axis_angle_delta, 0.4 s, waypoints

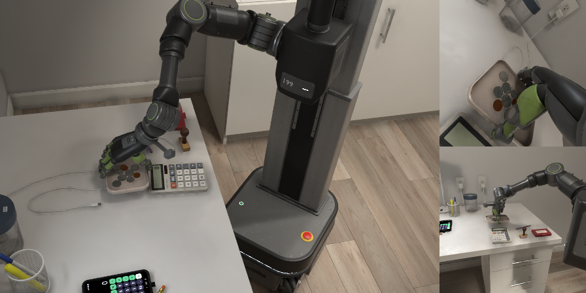R 582 -276 54, -10 -7 -99, 71 -71 -2, 83, tips 16 -11 108, 25 110 104, 6 110 110, -12 110 106, -30 101 89. Camera 1327 391 1107, -64 -33 -69, -52 85 7

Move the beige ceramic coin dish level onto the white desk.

position: 3.0 10.2 0.1; rotation: 0.53 -0.84 -0.07 0.8; thumb: -0.1 1.2 0.2; index: 0.0 -0.6 0.3; middle: 0.0 -0.1 0.1; ring: 0.0 -0.6 0.3
